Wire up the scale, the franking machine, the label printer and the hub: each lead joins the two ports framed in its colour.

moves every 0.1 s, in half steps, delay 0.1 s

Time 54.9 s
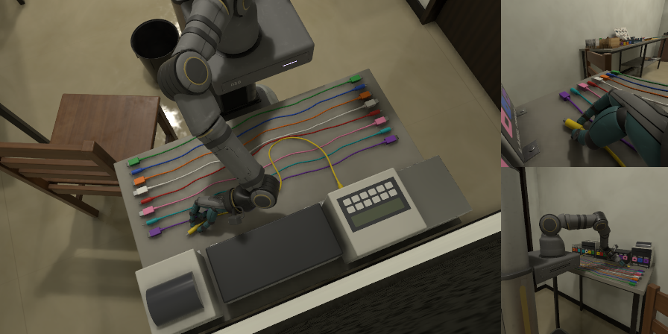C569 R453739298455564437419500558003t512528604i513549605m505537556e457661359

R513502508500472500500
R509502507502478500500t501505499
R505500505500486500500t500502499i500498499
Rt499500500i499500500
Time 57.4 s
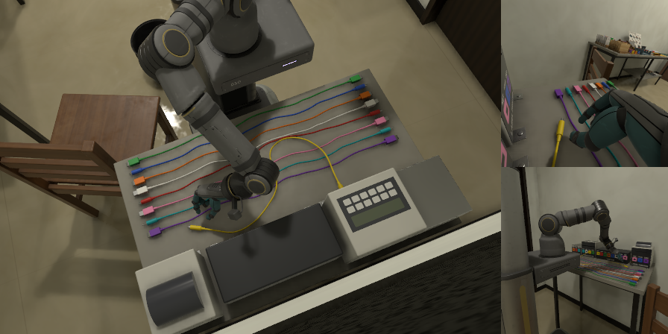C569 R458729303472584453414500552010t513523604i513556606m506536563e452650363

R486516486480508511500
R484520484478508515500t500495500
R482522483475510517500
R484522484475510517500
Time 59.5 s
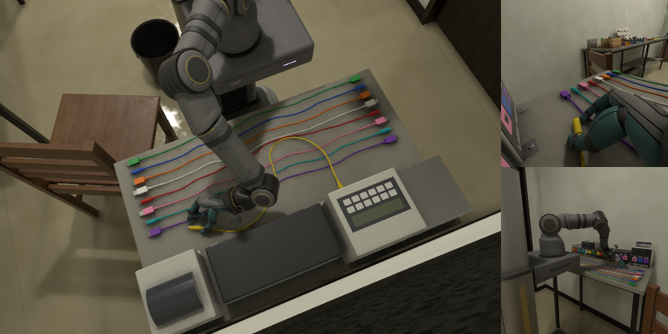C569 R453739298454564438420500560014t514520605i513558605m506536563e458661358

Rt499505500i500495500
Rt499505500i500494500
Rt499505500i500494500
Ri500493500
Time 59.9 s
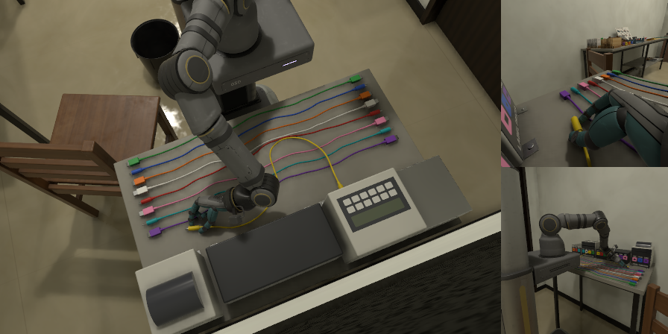C569 R453739298454564439420500560008t514525605i513555606m506536563e458661358

Rt499503499i500495499
Rt500506498i501492497m500500499
Rt500510497i501489496m500500497
Rt500511496i501490496
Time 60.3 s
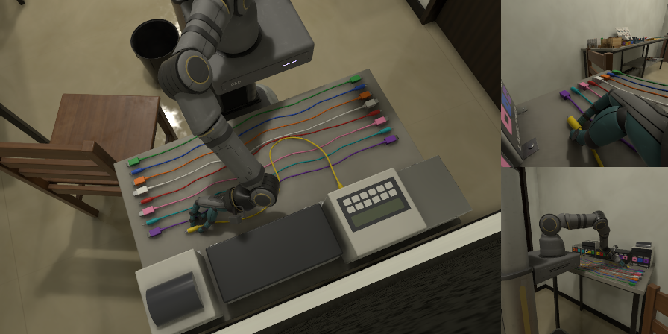C569 R453740298454564438420500560003t514527604i513550605m506536561e458661358

R504498501t499511496m500500497
R510496503500498500500m500500497
R517494508500492500500t500510497e494498501
R519496511500486500500t500506498i501494498m500500497e489492505
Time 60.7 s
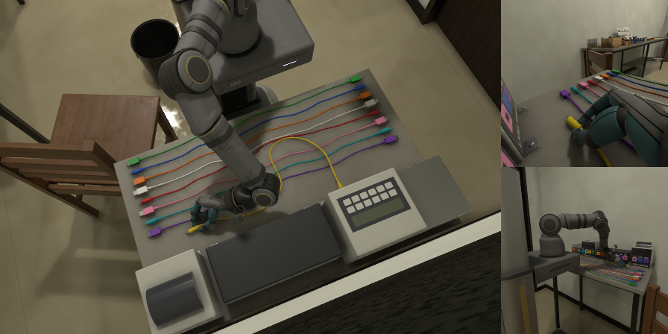C569 R454739298455564438419500559001t513529604i513550605m506537558e458661358

R519500511500480500500t501503499i501497499e491486505
R517502508500476500500m500500498e493480505
R513502508500480500500e493482505
R509500505500486500500t500503500e493492503
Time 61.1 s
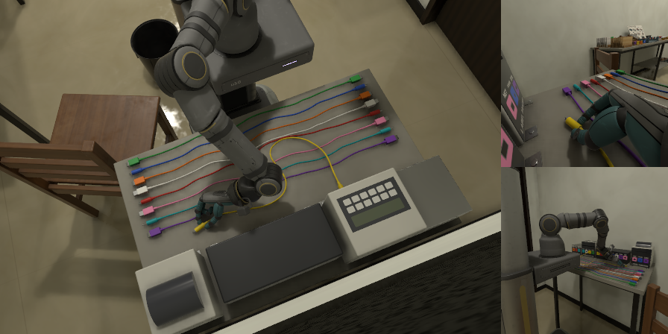C569 R458739300463564432412500548002t513528604i514550605m506537555e457658359

Rt500501500i500499500e498496502
Rt500499500i500501500m500500501
R500492500505500497500
R500484500509502495500i500501500
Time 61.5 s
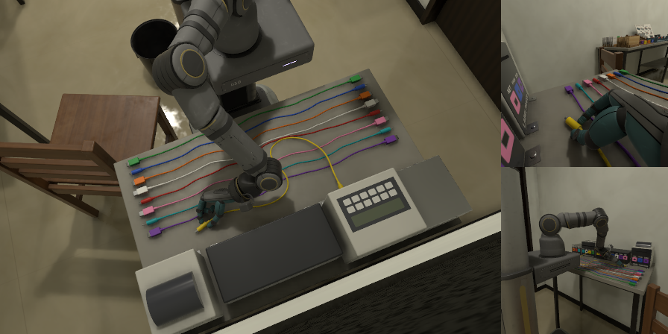C569 R458739300465565432411500545004t513527604i514551605m506537556e456658359

R502474502515502492500
R503468505520504489500
R509464509524506487500t499499500i499501500m500500502
R510464514526508486500t499498500i499502500m500501503
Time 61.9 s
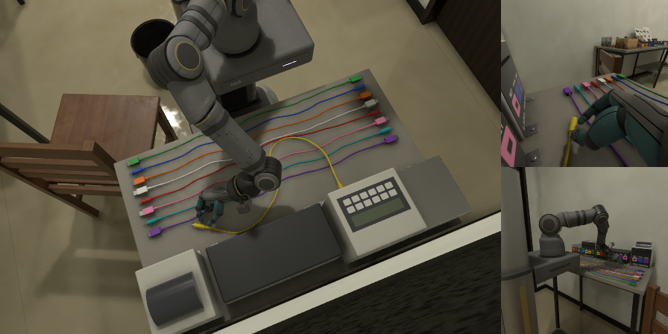C569 R459735301468572439412500547004t513527604i514552605m506537556e455654361

R512468514526506488500m500501503
R508474513522506489500m499501503
R507480509515504492500
R505486507511502494500
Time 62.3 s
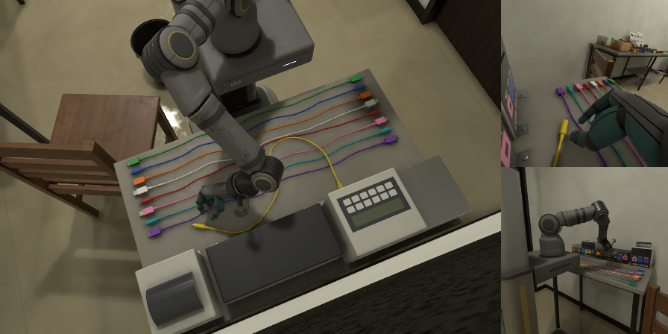C569 R461730304471582451414500550008t512525604i513554605m505538560e453650362

Rm500500501
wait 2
Rm500499501
hold
Ri500499500
R498492502502494498500t500502500i500497500
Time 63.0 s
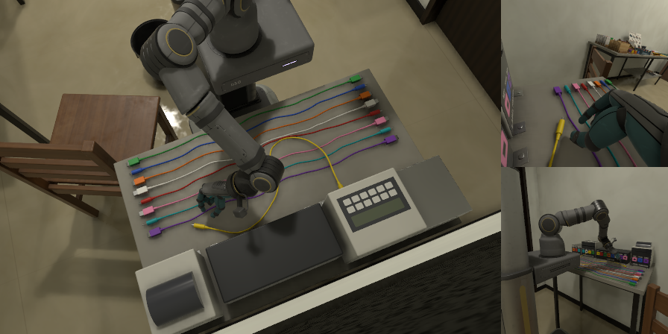C569 R461729305473585454414500551007t512525604i513554605m505537562e453649363

R497484504507488497500t500500501i500499500
R495474507513480494500t500502500i500497499
R495468509517474492500t500499500i500501500
R491468509521470493500e469468530
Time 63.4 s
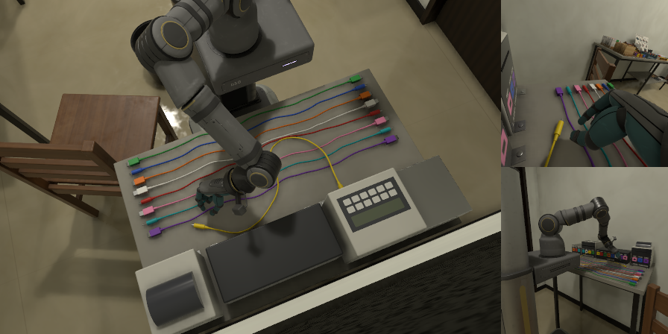C569 R461725306480588457409500542005t513526604i513551605m505537562e450644366

R493472507523466493500t500499500e471472530
R494480501525464494500e476480525
R499488496525462494500e483486518
R499496494525464495500
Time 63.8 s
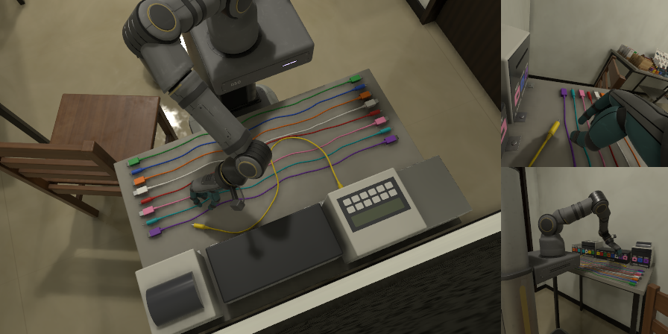C569 R460722307492594468402499521006t512525604i513553605m505537562e445640370

R501500492525464497500
R499500490526464500500
R501500490526462502500
R501500490526464504500
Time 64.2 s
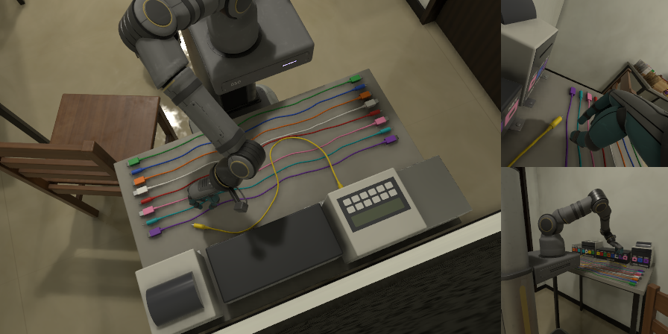C569 R461722306499598482400498498006t512525604i513553605m505537562e445640371

R501500490524464503500
R502502488523464505500
R501502490523462505500
R503502490523462507500
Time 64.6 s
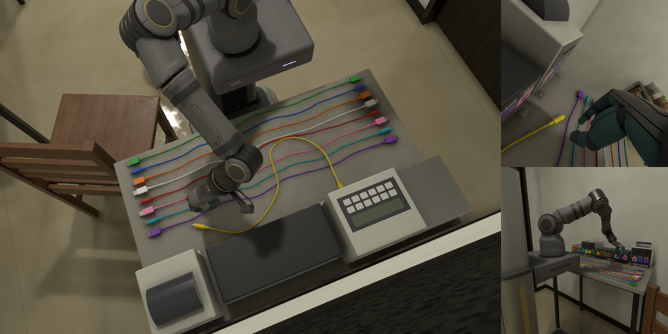C569 R461722305498600495402497478006t512525604i513553605m505537562e445640371

R503502490523464509500e503508492
R505502491523464511500
R505502491522464513500
R505502491522464513500
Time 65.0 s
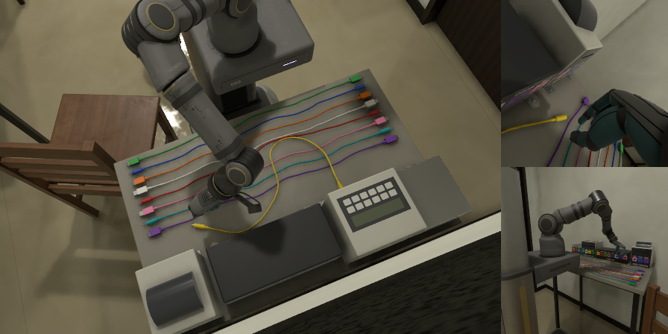C569 R461722303491599510411496454006t512525604i513553605m505537562e446641369

R503502492520464515500
R503502492520464515500
R505502493518464517500
R505504491518464519500
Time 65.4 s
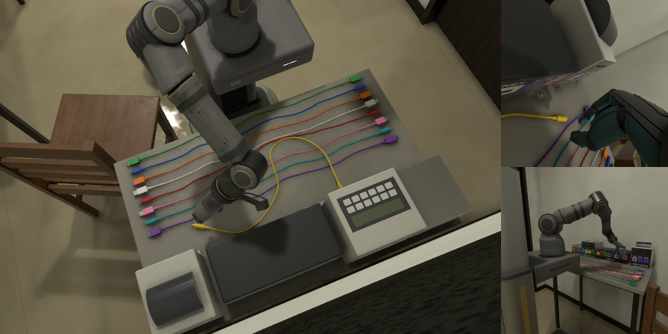C569 R462723302478596519424496435006t512525604i513553605m505537562e449641368

R507506491515462520500
R507508493515462520500
R507512493513464520500e509506493
R505514495513464522500e509510491
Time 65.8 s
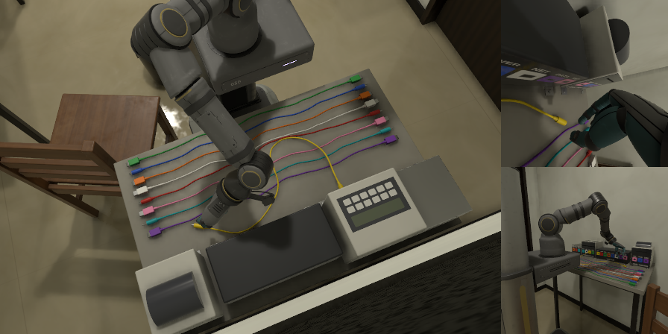C569 R462724301462590521442494419006t512525604i513553605m505537562e452641366

R505518495513464522500
R505520495511464522500
R507522493509464522500
R507524495507466521500
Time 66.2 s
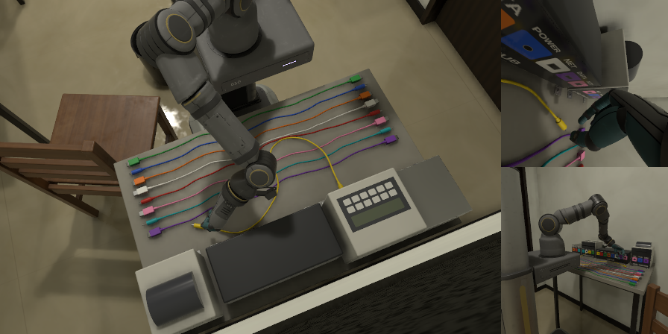C569 R462727300448583518460494409006t512525604i513553605m505537562e453642365

R505522495507468521500
R505518497506474517500
R503514496502482512500
R502508498501490508500
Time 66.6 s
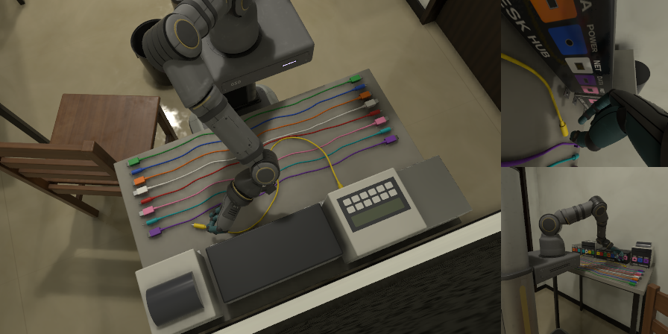C569 R463731299435575509479494402006t512525604i513553605m505537562e456644363

hold
R500500500500498500500
hold
hold
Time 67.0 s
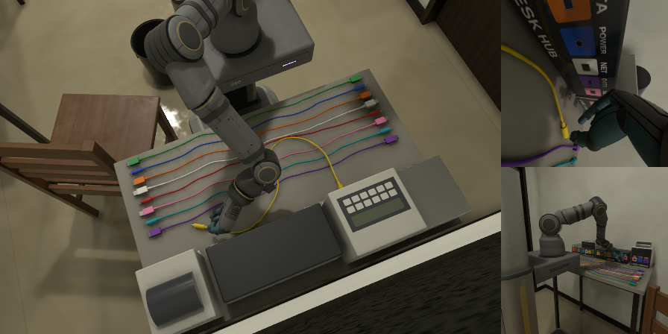C569 R463731299433574508481494402006t512525604i513553605m505537562e456644363

R488506498497500504500
R474514496497502508500
R462524497494502511500
R460530496494502513500e495530491
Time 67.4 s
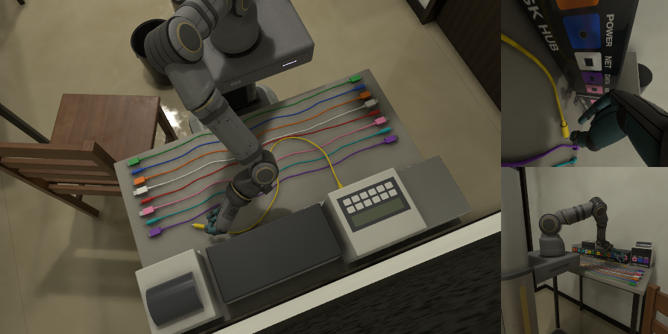C569 R460733298431572507481492402006t512525604i513553605m505537562e456644363

R468534497495502509500
R482534497
R494526499
R500518500
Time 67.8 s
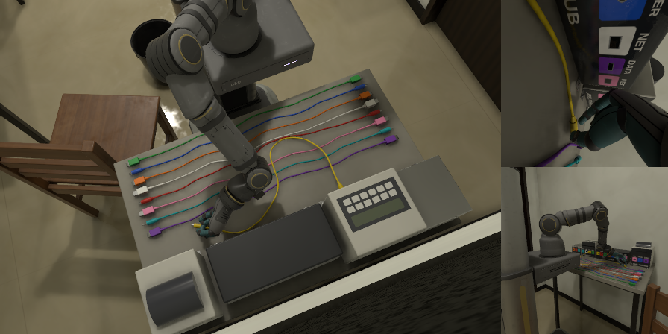C569 R455739298428569506480488403006t512525604i513553605m505537562e456650361

R500510500
hold
Rt503500501
Rt503502501i500498500
Rt503504500i500496500
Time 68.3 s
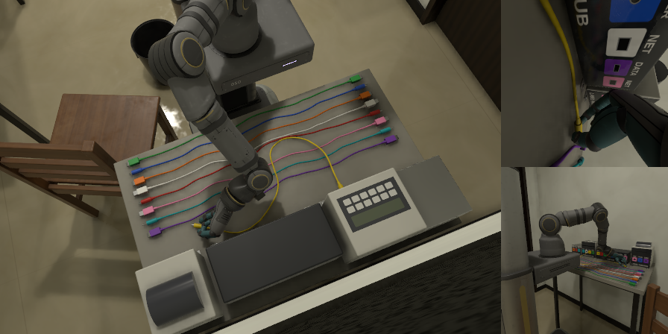C569 R456740298428569506481488403006t510526604i513553605m505537562e456651361

Rt503505500
Rt503506500i500496500
Rt503502500i500499500
Rt504505498i501494498m500500499
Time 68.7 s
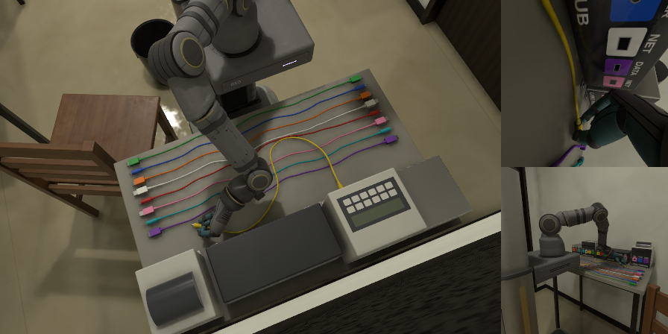C569 R456740298428569506481488403002t509529605i513550606m505537562e456651361

Rt504508497i501491497m500500497
Ri501492497
Rt504509498m500500497
Rm500500497
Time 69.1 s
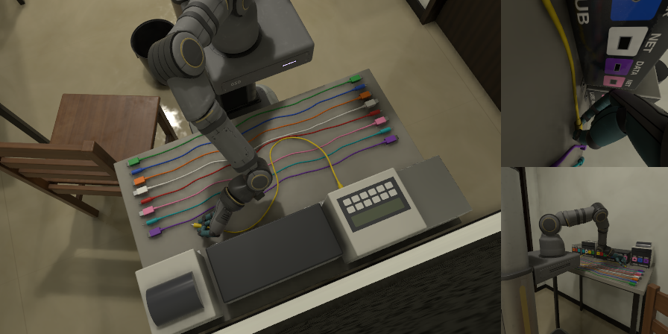C569 R455740298428569506481488403001t510529604i513549605m505537559e456651361

hold
Ri501492498m500500497
Rt504510497i501491497
R498496502500498500500t505514495i503486495m500500498
R497490504500494500500t505515495m500500498
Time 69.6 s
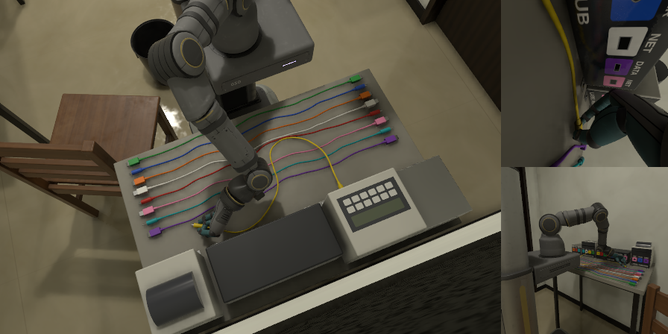C569 R455740298428569506481488403001t510529604i513549605m505537556e456651361

R497478506502488500500i502485494
R499464508502480500500t503510497i500490496m500501498
R496448512502472500500t502506499i500494498
R496438514502464498500t502507498e471428546
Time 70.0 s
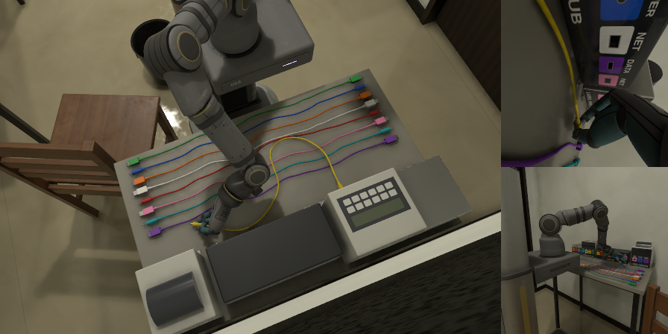C569 R455736298428569500489489401001t511529604i513549605m505538553e454644364

R494436515504460499500m500500501e470424556
R494440515504458501500e473428561
R494454513504456501500e478440555
R495472509504456501500
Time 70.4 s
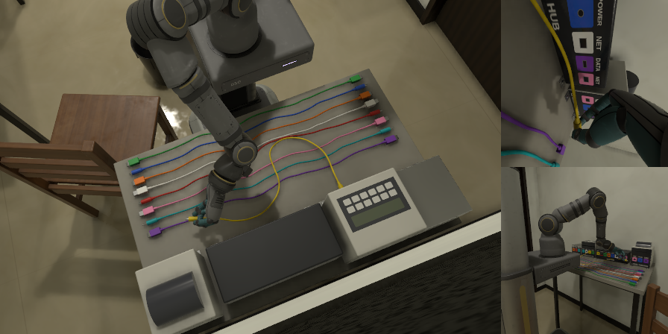C569 R454726300429569486510490401001t511529604i513549605m505538554e450634372

R495488503504456501500
R496500501504456501500
R496504499504456501500
R496506499504456501500
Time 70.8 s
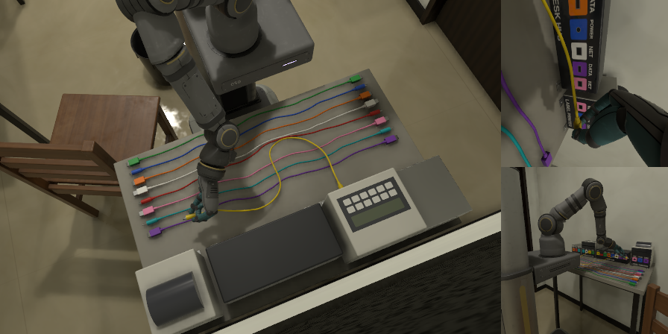C569 R454722301436569467540493409001t511529604i513549605m505538554e445627380

R496506499502456502500e459508532
R496506499502456502500t500507498i501493498
R496506499502454502500
R494506499504454503500
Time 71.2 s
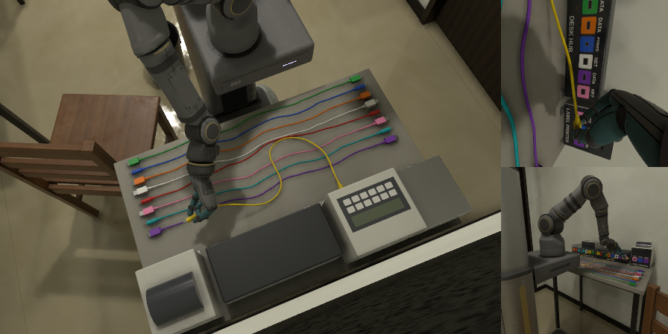C569 R453723300445569454560495420001t511529604i513549605m505538554e440628385

R494506499504456503500
R496506499502456502500i501492497
R496506497502456502500
R494508497502454502500
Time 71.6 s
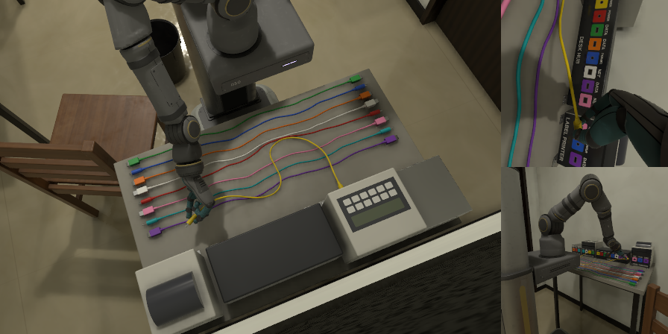C569 R453725300460570440582497442001t510529604i513549605m505538554e428635393

R493512493502454502500
R488520486501458504500t502509497i502491497
R485538478499470504500t502511496i502489496m500500499
R486552470500482502500t502512496i502488496
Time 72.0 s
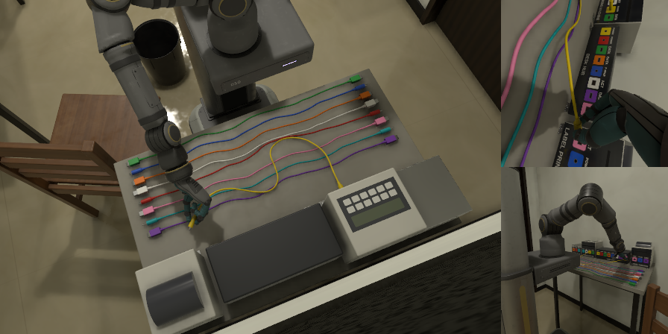C569 R452727299474570433593499464001t510529604i514549605m505538554e418650400

R492552471t502513496i502486495
R497538477t502511497i502488496
R498522488t502507498i501493497
Rt502507498i500494498
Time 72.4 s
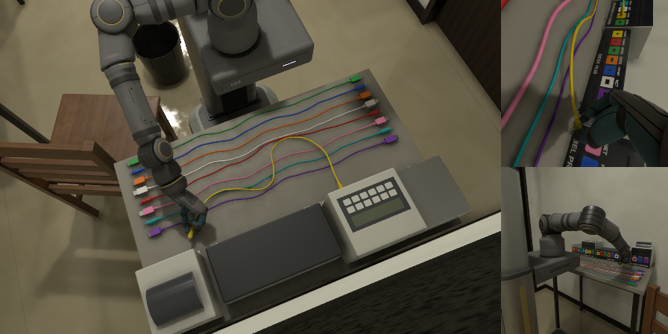C569 R450735294479570431596500471001t510530604i514548605m505538553e416666400

Rm500500501
hold
hold
hold
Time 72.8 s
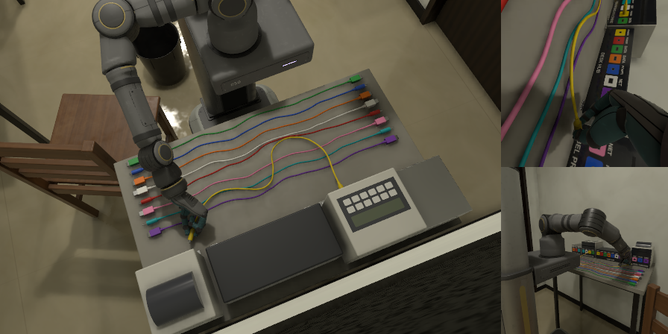C569 R450736293479570431596500471001t510530604i513549605m505538554e416667399

hold
R502498498
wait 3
R502500500
R502506500
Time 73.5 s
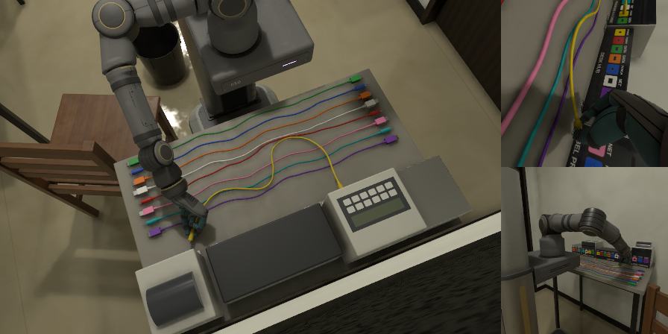C569 R450736293479570431596500471001t510530604i513549605m505538554e416667399

R502510500
R500514498
R500512498
R500512500
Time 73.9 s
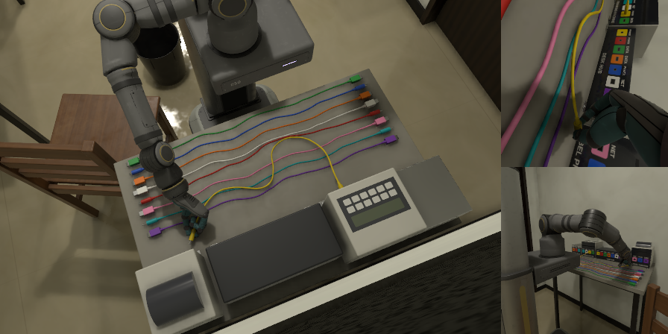C569 R450738293479570431596500471001t510530604i513549605m505538554e416668399

R500514500
R500512500
hold
R500500500t503509498i502490497
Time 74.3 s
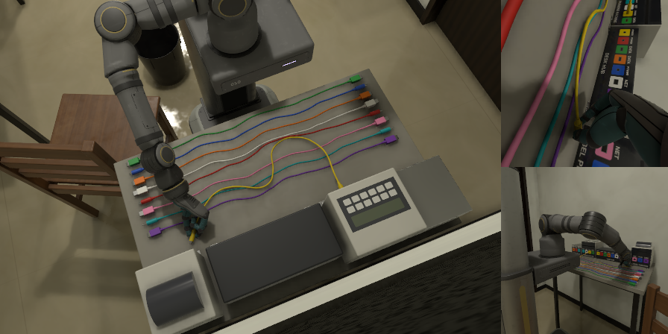C569 R450740293479569431596500471001t510530604i513549605m505538554e416670399

Rm500500499
hold
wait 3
Rt502505498i501495498
R502498500t500501500i500499500
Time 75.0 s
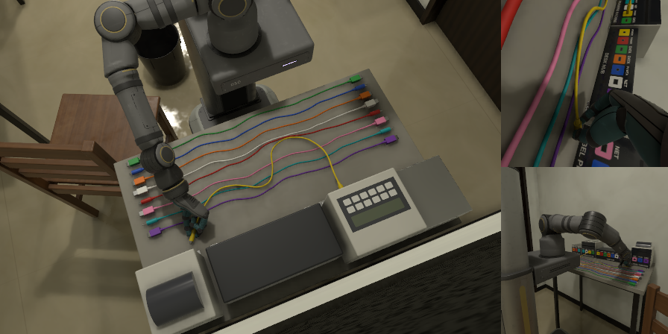C569 R450739293479569431596500471001t510530605i514549606m505538553e416669399

R502490500t500499500i500501500
R502478500t500499500i500502500
R502468500504508499500t500498500i500502500
R502462502508518497500t500497500i499503500
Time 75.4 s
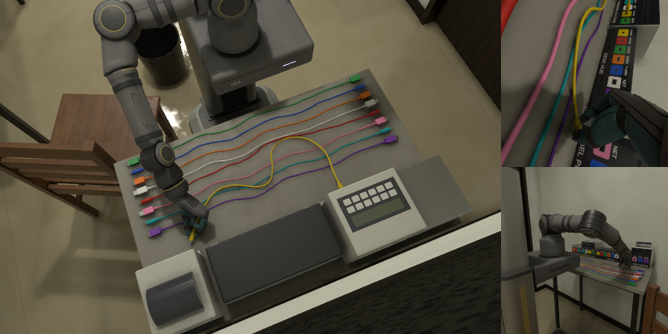C569 R450738294479570431596500471004t510528605i514551606m505538553e416668399

R503456505513530496500t501497500m500500502
R501448506515538494500t502499500m500500503
R499444506515542492500t502500500m500499503
R499444506515544492500m500499506
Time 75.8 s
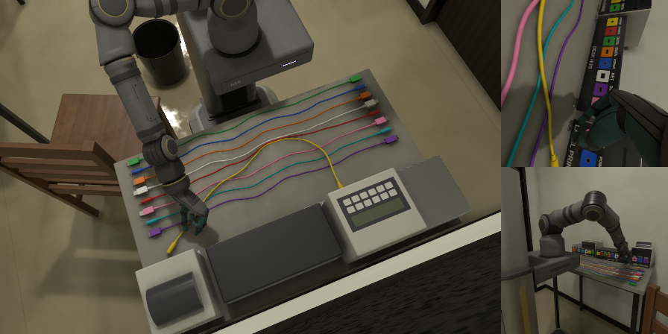C569 R451731295471574440590500457008t511525605i513553606m505538555e422648393

R499454504516544490500t501500500m500500504
R502466502514544490500m500501503
R502480500514544488500m500500502
R502490500512542488500m500500502
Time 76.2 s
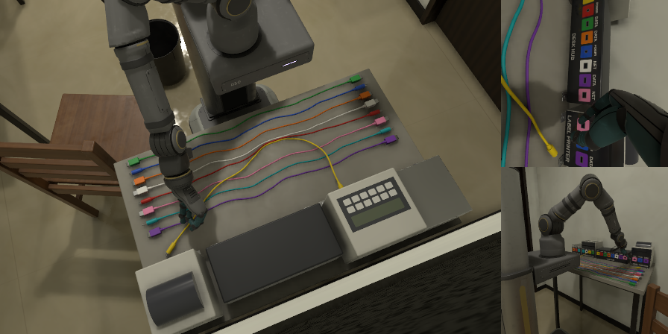C569 R450722296461582458573500432007t512526605i513554606m505537560e441626386

R502496498512542488500
R502500498510544487500m500500502
R503500496510544487500
R502498498508544485500
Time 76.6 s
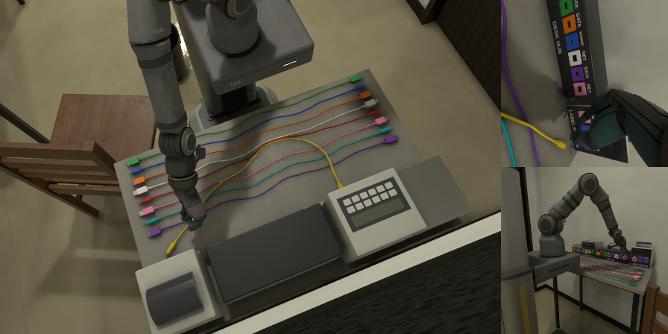C569 R450722297459588475553500415007t512526605i513554606m506537562e454621381

R500498498508542485500
R500500500507544483500
R500500498504544484500
R502500500505544482500
